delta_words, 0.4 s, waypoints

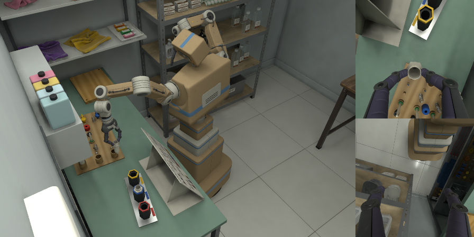R 0 1162 1891, 0 100 0, -68 0 -73, 126, tips 0 -74 146, 0 74 147. L -355 1211 1119, 14 98 -12, -64 0 -77, 24, tips 0 20 145, 0 -20 146. Base. Camera 1400, 0 68 73, 100 1 0

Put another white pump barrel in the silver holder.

R right 0i500500500 L right 67 up 14 near 94 ccw 26 close 14t500485494i500523490 B500500500
